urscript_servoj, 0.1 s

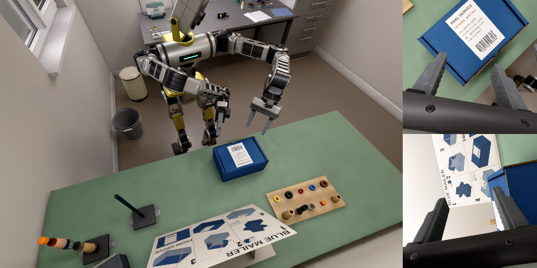R joints 104 -12 -125 96 46 -115 45, 492 -21 161, 85 -51 -13, -14 1 -99, 60. L joints 92 34 -77 77 -83 76 -18, 577 109 206, 25 -44 -86, -87 -49 -1, 60. Torso joints 409. Base. Camera 932 -268 828, -55 20 -81, 39 92 -3
servoj([1.8197, -0.2126, -2.1803, 1.6709, 0.8085, -2.0062, 0.7850]) # right
rq_move(116) # right
servoj([1.6026, 0.5975, -1.3364, 1.3421, -1.4443, 1.3201, -0.3211]) # left
rq_move(115) # left
set_torso([0.409])
set_base([0.000, 0.000, 0.0000])

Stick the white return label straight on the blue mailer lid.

halt
